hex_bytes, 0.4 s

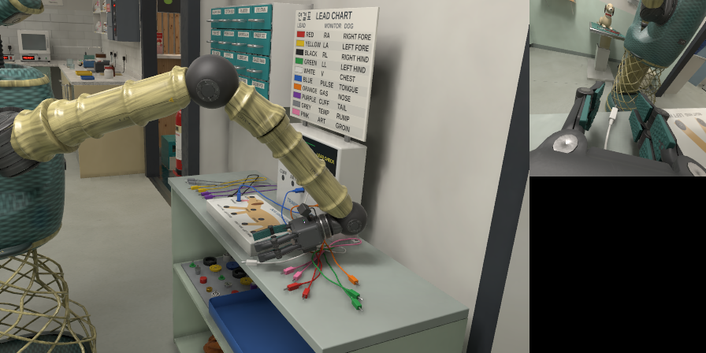R 16 512 1104, -94 32 -9, -9 0 100, 53. Base. Camera 1328, 1 29 96, 100 -4 0

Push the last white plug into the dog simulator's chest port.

7DE80B8577367EE85FC88800800800
